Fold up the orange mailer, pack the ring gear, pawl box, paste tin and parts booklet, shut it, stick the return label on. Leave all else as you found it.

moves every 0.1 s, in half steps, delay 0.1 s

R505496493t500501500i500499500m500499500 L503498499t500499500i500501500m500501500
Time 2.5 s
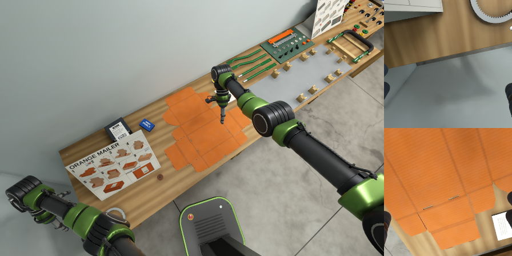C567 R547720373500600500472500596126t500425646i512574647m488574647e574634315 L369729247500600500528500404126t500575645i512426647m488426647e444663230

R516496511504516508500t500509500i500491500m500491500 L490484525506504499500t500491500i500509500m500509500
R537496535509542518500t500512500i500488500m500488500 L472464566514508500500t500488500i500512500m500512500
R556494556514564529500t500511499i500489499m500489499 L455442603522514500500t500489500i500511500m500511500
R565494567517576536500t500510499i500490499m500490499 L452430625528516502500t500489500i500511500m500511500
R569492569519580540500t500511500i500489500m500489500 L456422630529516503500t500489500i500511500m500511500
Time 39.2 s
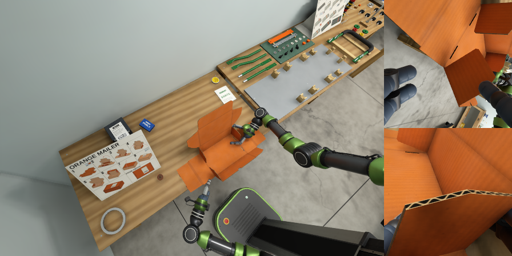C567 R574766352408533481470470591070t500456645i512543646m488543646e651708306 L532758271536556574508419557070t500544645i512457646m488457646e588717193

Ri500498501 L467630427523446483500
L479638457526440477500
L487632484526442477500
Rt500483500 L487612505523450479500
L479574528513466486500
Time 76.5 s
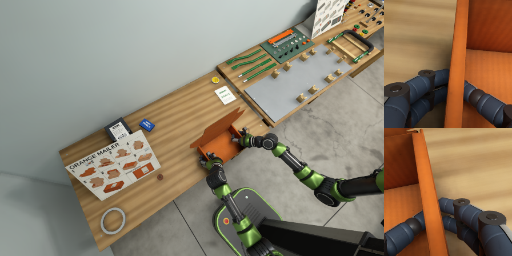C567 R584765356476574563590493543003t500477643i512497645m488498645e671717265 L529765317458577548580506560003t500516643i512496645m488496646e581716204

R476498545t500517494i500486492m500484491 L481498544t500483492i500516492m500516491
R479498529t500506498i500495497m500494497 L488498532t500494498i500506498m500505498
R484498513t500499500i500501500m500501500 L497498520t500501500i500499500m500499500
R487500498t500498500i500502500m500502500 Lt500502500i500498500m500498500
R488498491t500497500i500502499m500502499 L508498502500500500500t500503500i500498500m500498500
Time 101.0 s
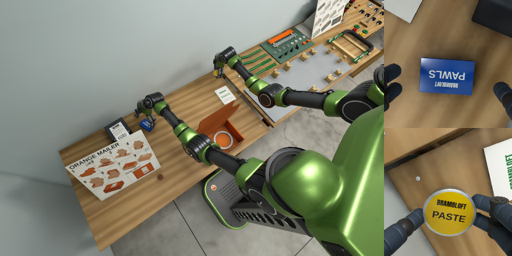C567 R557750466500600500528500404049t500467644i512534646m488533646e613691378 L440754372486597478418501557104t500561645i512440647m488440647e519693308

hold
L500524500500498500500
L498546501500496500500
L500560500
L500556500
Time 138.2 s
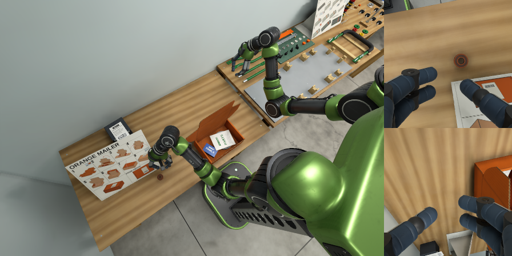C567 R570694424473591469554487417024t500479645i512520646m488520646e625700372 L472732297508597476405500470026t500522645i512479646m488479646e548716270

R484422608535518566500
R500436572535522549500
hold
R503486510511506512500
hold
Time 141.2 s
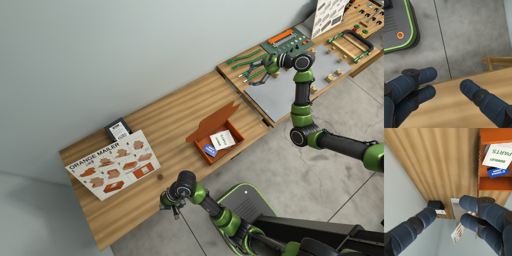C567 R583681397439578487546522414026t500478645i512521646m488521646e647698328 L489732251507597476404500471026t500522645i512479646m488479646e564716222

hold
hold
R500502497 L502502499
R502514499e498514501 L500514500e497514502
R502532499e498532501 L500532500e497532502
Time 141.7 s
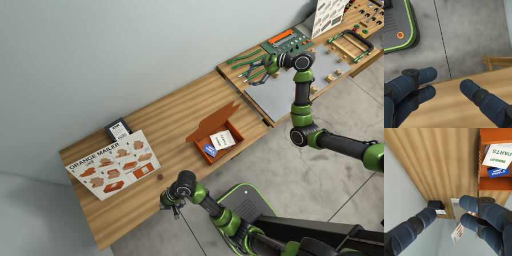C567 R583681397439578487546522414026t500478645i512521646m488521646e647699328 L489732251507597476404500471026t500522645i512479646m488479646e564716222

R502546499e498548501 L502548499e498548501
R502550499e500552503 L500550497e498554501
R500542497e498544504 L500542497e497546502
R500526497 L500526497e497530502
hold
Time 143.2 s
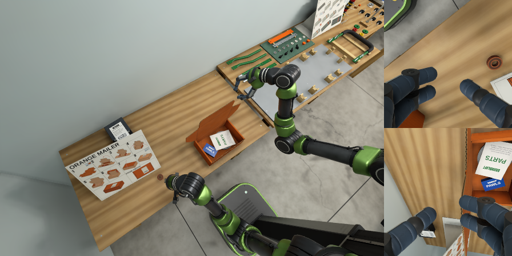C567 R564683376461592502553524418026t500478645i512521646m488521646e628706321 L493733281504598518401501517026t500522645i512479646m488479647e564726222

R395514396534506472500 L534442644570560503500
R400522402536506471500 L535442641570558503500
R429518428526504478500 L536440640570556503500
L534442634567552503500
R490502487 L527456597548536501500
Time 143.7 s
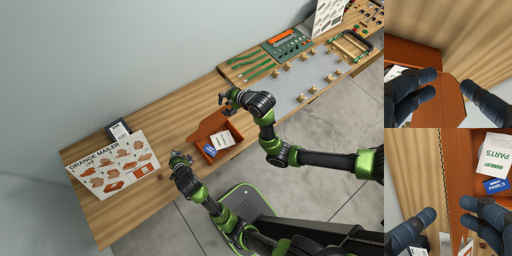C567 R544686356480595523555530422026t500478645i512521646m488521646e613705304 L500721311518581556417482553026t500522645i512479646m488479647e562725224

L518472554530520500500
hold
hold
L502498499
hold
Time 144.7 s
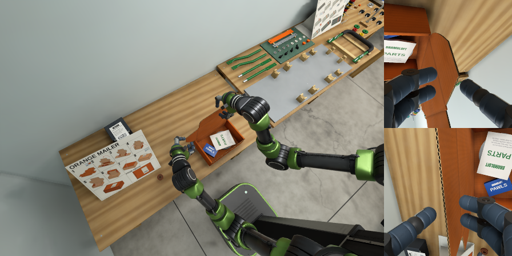C567 R543688355482595525555531423026t500478645i512521646m488521646e613706302 L503716324528567569427469560026t500522645i512479646m488479647e560725226

R496532508
R498528507
hold
hold
hold
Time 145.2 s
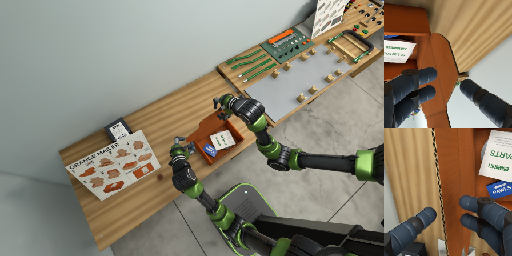C567 R542695357482595525555531423026t500478645i512521646m488521646e616708301 L504716323528567569427469560026t500522645i512479646m488479647e560725226

Rt500505500i500496500m500496500
hold
Rt500505500m500496500
Rt500505500i500496500m500496500
Rt500505500i500496500m500496500
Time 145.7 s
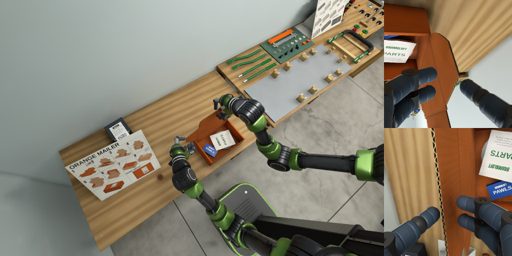C567 R542695357482595525555531423018t500483645i512518646m488517646e616708301 L504716323528567569427469560026t500522645i512479646m488479647e560725226

Rt500505500m500496500
Rt500505500i500496500m500495500
Rt500505500i500496500m500495500
Rt500505500i500496500m500495500
Rt500505500i500496500m500495500
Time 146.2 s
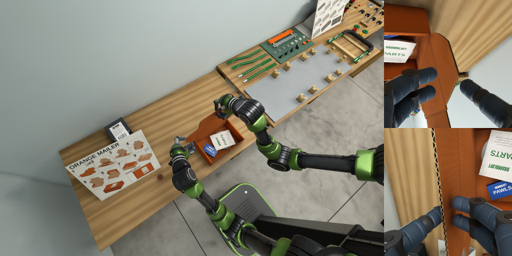C567 R542695357482595525555531423004t500490646i512512646m488511646e616708301 L504716323528567569427469560026t500522645i512479646m488479647e560725226

Rt500500499i500496501m500500499
Rt500505497i500497499m500496498
Rt500516491i500490495m500487494
Rt500526485i500482490m500480491
Rt500528483i500480489m500478489
hold
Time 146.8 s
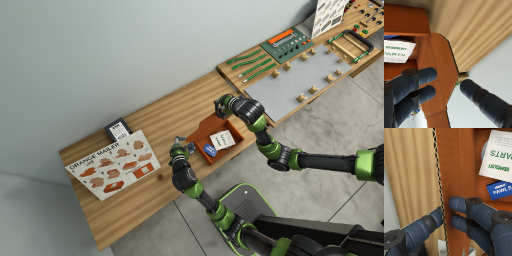C567 R542695357482595525555531423000t500493645i512509646m488509646e616708301 L504716324528567569427469560026t500522645i512479646m488479647e560725226

Rt500526484
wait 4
R504496499
hold
hold
R512502489521502515500
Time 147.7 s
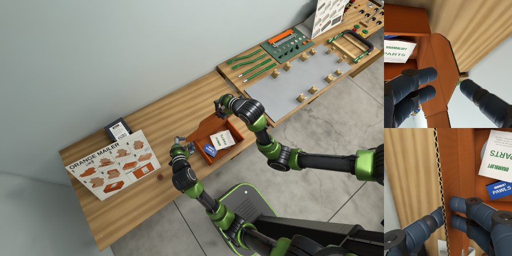C567 R542695357482595525555531423000t500494644i512509646m488509646e616708302 L504716324528567569427469560026t500522645i512479646m488479647e560725226

R519508479541502529500
R526514468557500540500
R529518466562500544500
R528526467565500544500
R527532470565500544500
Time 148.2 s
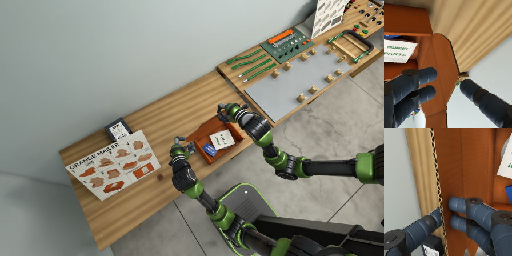C567 R544696354466581548546559434000t500493645i512508645m488508646e631719291 L504716323528567569427469560026t500522645i512479646m488479647e560725226

R524536475561500542500
R521540477556498538500
R516542478553498535500
R515548479549498533500
R513552480547498530500
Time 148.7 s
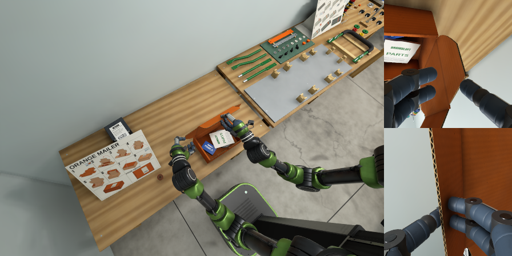C567 R548700349449543575524590464000t500493645i512508645m488508645e657727279 L504716323528567569427469560026t500522645i512479646m488479647e560725226

R510558483545498531500t500527483m500481491
R508564487545498531500
R504570492544498529500
R497572500543498528500m500479489
R496556501530498520500t500513493i500490495m500489495
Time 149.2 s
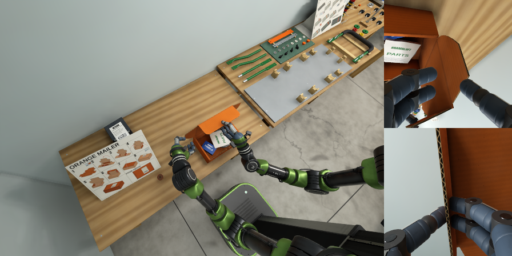C567 R550710347444506582503600495000t500494644i512508645m488508646e665727276 L504716323528567569427469560026t500522645i512479646m488479647e560725226

R499526496513498508500t500499501i500499500m500499500
R506500491496498498500t500498501i500501500m500501500
R508484487486498491500t500497500i500502499m500502499
R509478486483500488500t500497499i500504499m500504499
R511476484483500488500t500492499i500509500m500508500
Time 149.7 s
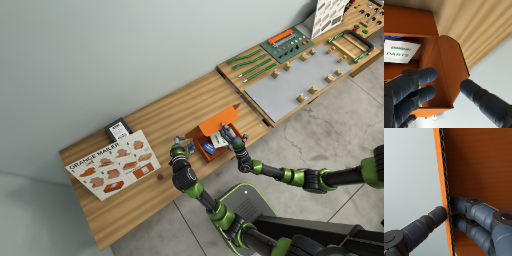C567 R550715346443493582496600506001t500491645i512509646m488509646e664727276 L504716324528567569427469561026t500522645i512479646m488479647e560725226

R516470478483500487500t500488500i500510501m500510501
R523460468482498489500t500488500
R536456461479500488500t500491500i500504501
R549462462472502489500t500495500m500502500
R557484483456504491500
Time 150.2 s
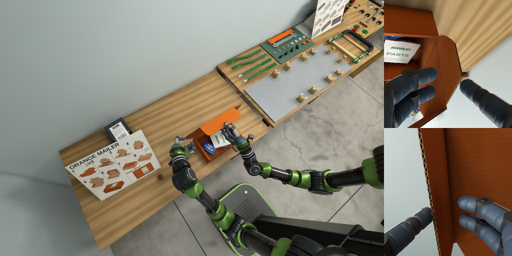C567 R554709341443511581506599491028t500475645i512520646m488520647e671727275 L503716324528567569427469560026t500522645i512479646m488479647e560725226

R557512517434504494500t500503501m500501500
R556538546416504497500t500504500
R556556558408502496500t500504500
R559558563409498498500
R564542570416494500500
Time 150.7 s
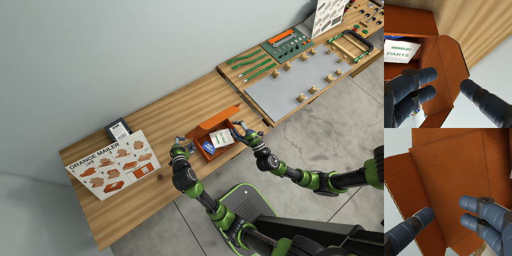C567 R564711343446543572509588454027t500476645i512520646m488521647e676727273 L504716323528567569427469560026t500522645i512479646m488479647e560725226

R569524576422492506500
R569500590434486509500
R567480604445480513500
R563472615455470521500
R555476621463462525500
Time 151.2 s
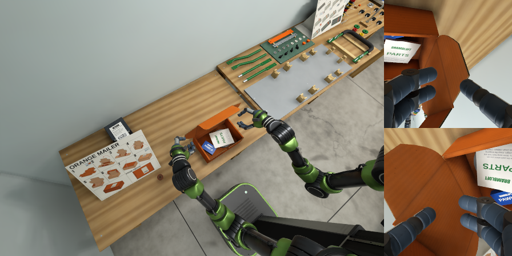C567 R579719361441574532512547413026t500478645i512520646m488521647e668727275 L504716323528567569427469560026t500522645i512479646m488479647e560725226

R547482614471460529500
R532486581482470523500
hold
R507494510
hold
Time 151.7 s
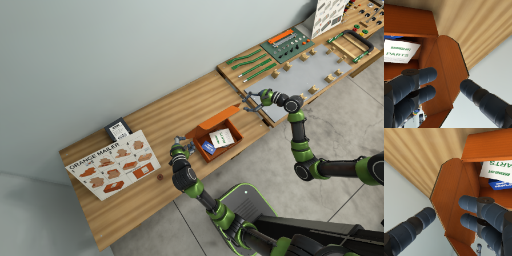C567 R586715380427568504526533409026t500478645i512520646m488521647e660725293 L504716324528567569427469560026t500522645i512479646m488479647e560725226

hold
L500498500
R501500502 L499498508500498500500
R504500505503502500500 L497498517502498499500
R505500506504502502500 L497498522503496498500
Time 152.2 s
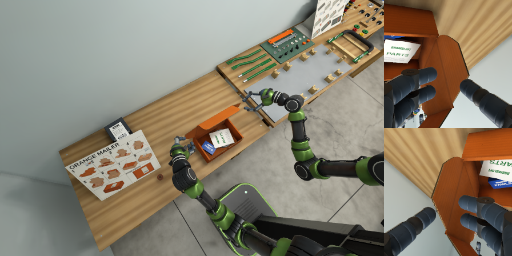C567 R587715381426567502526533409026t500478645i512520646m488521647e660725293 L504716324528567569427469560026t500522645i512479646m488479647e560725226

R506500505504504502500 L498498524
hold
R501502502501502502500 L500498510
R490508500501500502500 L504506512
R480518500 L509516518
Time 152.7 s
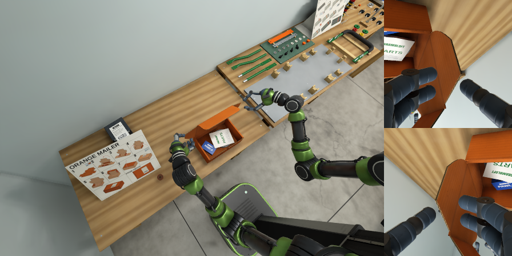C567 R587715382425566505524535409026t500478645i512520646m488521647e661725292 L503715328528566570425469559026t500522645i512479646m488479647e558724228

R473524500 L512524526
R470526500 L513528528
R467526499 L514528529
R467526499 L513528528
R467528499 L514528529
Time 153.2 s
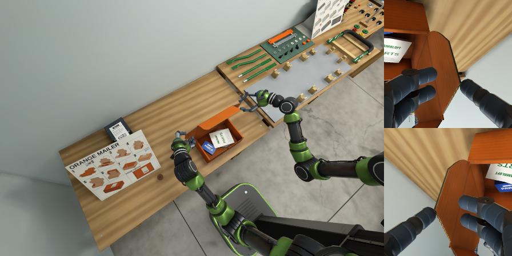C567 R582720382425566505525535410026t500477645i512520646m488521647e660725292 L505720333528566570425469559026t500522645i512479646m488479647e559724229

R470526500 L513526528
R480518500 L510518520
hold
R497502500
Rt500503500i500497500m500496500 Lt500496500i500504500m500504500
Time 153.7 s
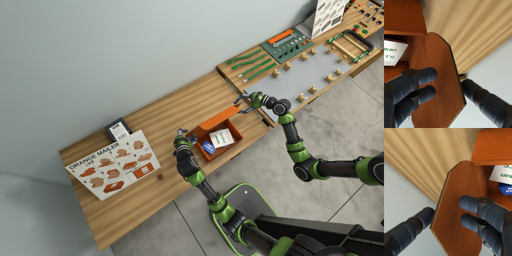C567 R576725383425566505525535410026t500477645i512520646m488521647e659725292 L507725338528566570425469559026t500522645i512479646m488479647e560724230

R500500497t500504500i500496500m500495500 Li500505500m500505500
Rt500504500i500496500m500495500 Lt500495500i500505500m500505500
Rt500504500i500496500m500495500 Lt500495500i500505500m500505500
R502498499t500504500i500496500m500495500 Lt500495500i500505500m500505500
Rt500504500i500496500m500495500 Lt500495500i500505500m500505500
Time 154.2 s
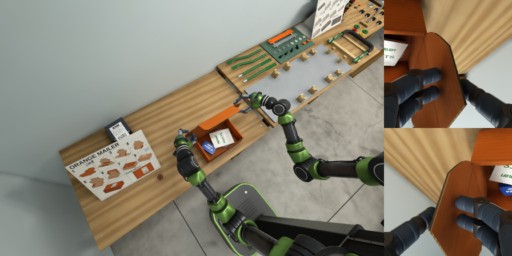C567 R576725383425566505524535410017t500482645i512516646m488516647e659725292 L507725338528566570425469559015t500517645i512485647m488484647e560724230

Rt500504500i500496500m500495500 Lt500495500i500505500m500505500
Rt500504500i500496500m500495500 Lt500495500i500505500m500505500
Rt500504500i500496500m500495500 Lt500495500i500505500m500506500
Rt500504500i500496500m500494500 Lt500499500i500501500m500501500
Rt500499500i500496500m500499499 Lt500490495i500508496m500509496
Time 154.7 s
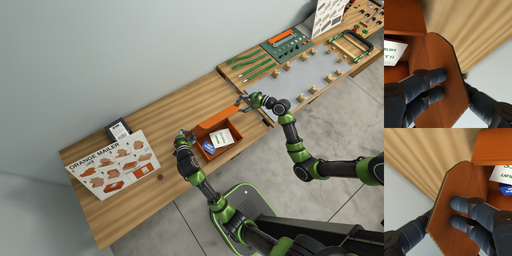C567 R576725383425566505524535410005t500488645i512510646m488509647e659725292 L507725338528566570425469559003t500511646i512490647m488490647e560724230

Rt500499500i500498500m500500499 Lt500479488i500516491m500516491
Rt500511495i500493497m500490496 Lt500473483i500522488m500522488
Rt500522489i500486493m500482492
Rt500528483i500479489m500477488
Ri500480489m500477488 Lt500476485
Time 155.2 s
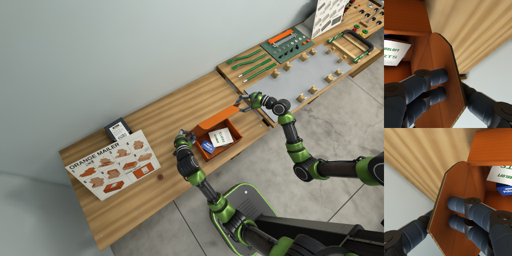C567 R576725383425566505525535410000t500490644i512508646m488507646e659725292 L507725338528566570425469559000t500508644i512492646m488492646e560724230

Rt500525485
hold
hold
R504500489497518500500 L508498491499482498500
R507500480493534500500 L516498485498466497500
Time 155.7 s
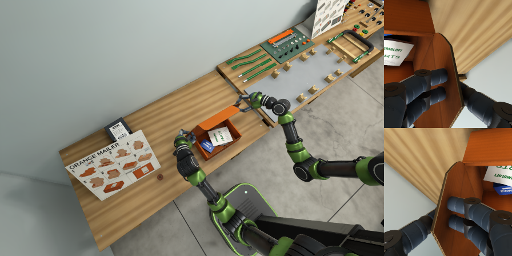C567 R576725383425566505525535410000t500491644i512507646m488506646e659725292 L507725338528566570425469559000t500507644i512492646m488492646e560724230

R510500473490548500500 L523498481496452495500
R509496468490552500500 L526498478496448495500
R507498470489554498500 L529498481496448495500
R505498469489554498500 L528498484497448492500
R501498472487554502500 L526498488496448488500
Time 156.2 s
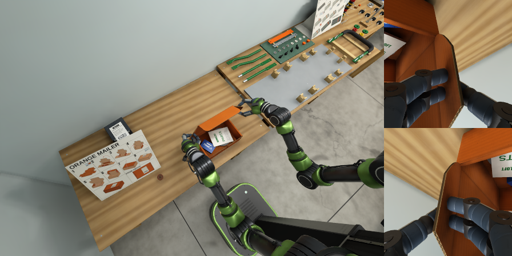C567 R578725378429567521498528404000t500491644i512506645m488506646e661727284 L510725335509567573410474536000t500507644i512493646m488492646e568726224

R499498471484554505500 L527498490498448484500
R499498471480552507500 L528498491499450481500
R496498471479552508500 L530498493499450478500
R493498470478550511500 L531498495501452477500
R489500468478548514500t500523487m500477487 L533498498504454475500
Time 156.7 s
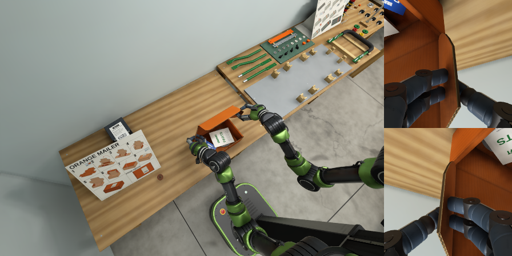C567 R578725373439569539459515410000t500492643i512506645m488506646e661727281 L516725333490569572401486499000t500507643i512493646m488492646e572726222

R485502464476544518500 L537500500509458471500t500477487m500521489
R483504460475540523500 L543504501512462469500
R482508459484534529500 L544506499520466473500
R482512459494530532500 L546510498526472481500
R493518460507518530500 L538516491531482495500
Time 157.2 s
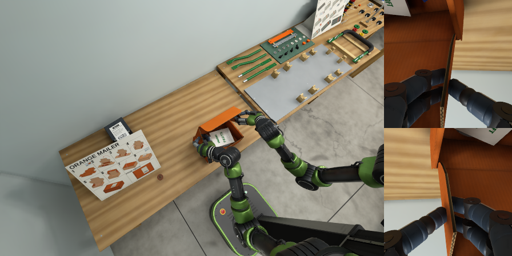C567 R575726367442567546435496424000t500493643i512507646m488505646e658726282 L522726333483567572404505473000t500506643i512493646m488493646e573726224

R504522465519508526500t500521488i500479488 L530522483530494507500t500479488i500522488
R513526468525500521500 L522526476531500515500
R516528471530496520500 L518528474531504519500
R515532474531496519500 L517530475531504519500
R517534475531496519500 L517532475530504520500
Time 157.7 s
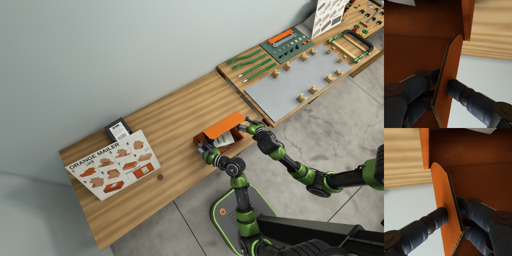C567 R576730360435548559430492429000t500493642i512508646m488505646e670727274 L527730330475547585406508467000t500506642i512492646m488493646e577727210

R515536476531496519500t500520490 L515534476530502520500t500480489i500523487
R515538479531498519500 L513536478530502520500
R515538479531498519500 L515538479533502521500
R513538480529498519500 L513538480530502520500
R508528487522496513500 L512528486522502513500
